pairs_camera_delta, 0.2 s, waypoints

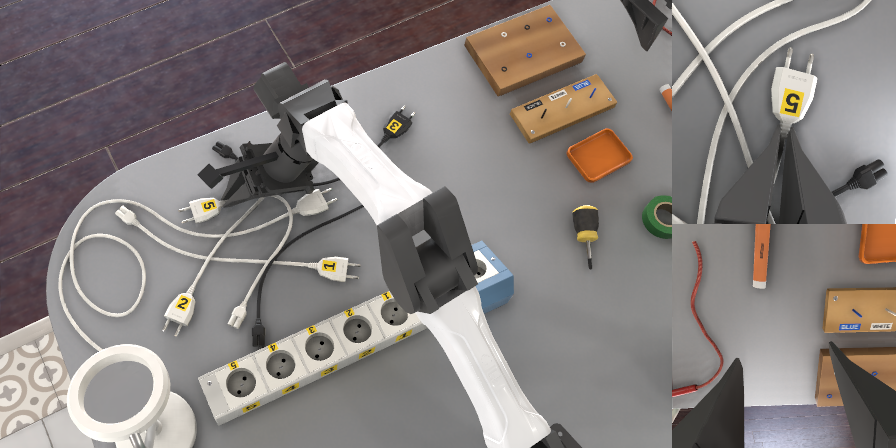R 487 -284 1200, -6 42 91, -80 53 -30, 75. L -157 -36 1184, -49 46 74, -38 -88 30, 8. Camera 1082, 3 -41 -91

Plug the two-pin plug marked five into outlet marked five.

R: position x=+0 y=+0 z=+0 | L: position x=-1 y=-1 z=+1 rotation rx=+0.4 ry=-0.1 rz=+0.1 grip=-8
